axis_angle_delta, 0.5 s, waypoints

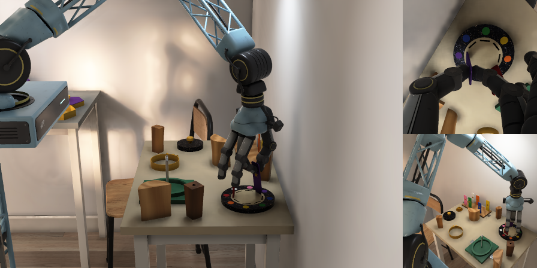R 721 13 901, 8 2 -100, -83 -56 -8, 0, tips 0 -11 174, 30 95 176, 0 10 177, -30 94 176. Camera 561 -1280 1462, 1 94 -34, 100 -1 -1

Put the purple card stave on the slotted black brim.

position: 0.1 0.0 -0.5; thumb: 0.0 0.7 -0.3; index: 0.0 0.1 0.0; middle: 0.0 -1.2 -0.5; ring: 0.0 0.0 0.0
